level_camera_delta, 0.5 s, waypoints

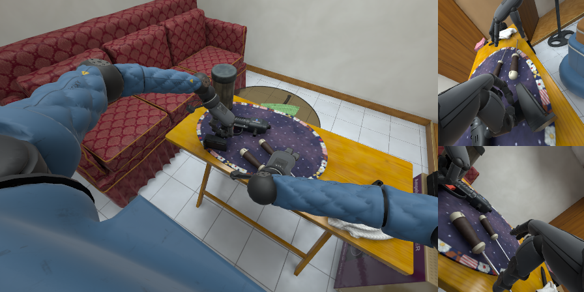R 197 521 326, 31 92 23, 49 -37 79, 96, tips 17 -13 122, 29 106 123, 6 107 125, -18 107 121. L 11 547 511, -9 100 2, -94 -9 33, 0, tips 18 -35 107, 25 -54 108, 6 -44 69, -13 -41 61. Camera 1335, 0 77 64, 100 0 0

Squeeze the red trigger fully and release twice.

Rt500500500i500500500m500500500r500500500 L500499500500500500503t500502501i501494501m500500505r500501505
